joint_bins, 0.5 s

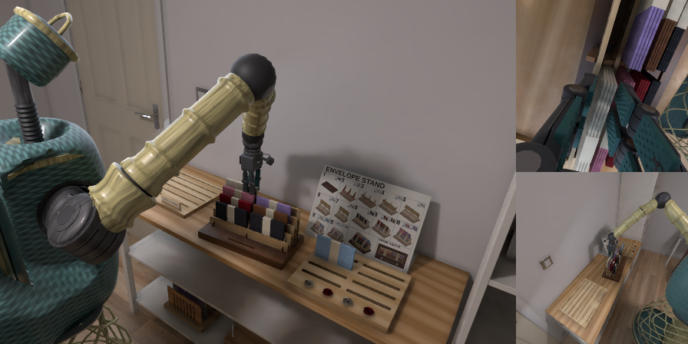R joints 127 8 36 95 -45 -49 -57, 759 11 991, -1 0 -100, -95 -32 1, 23. Torso joints 683. Base. Camera -136 -992 1744, 61 65 -45, 74 -67 3

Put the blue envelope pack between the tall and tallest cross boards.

138 132 132 127 134 116 123 53 128 128 128 128
